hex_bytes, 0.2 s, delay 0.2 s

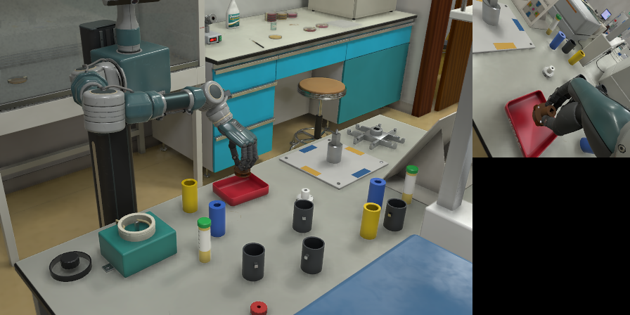R 29 705 1350, 0 100 -1, 93 0 -36, 15, tips 16 31 124, 21 62 126, 3 61 126, -13 53 122, -28 55 109. Base. Camera 1656, 1 45 89, 100 -1 0

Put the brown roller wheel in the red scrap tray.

8027FD80A800800800FE8800800800800800800800800800800800800800800800800800800
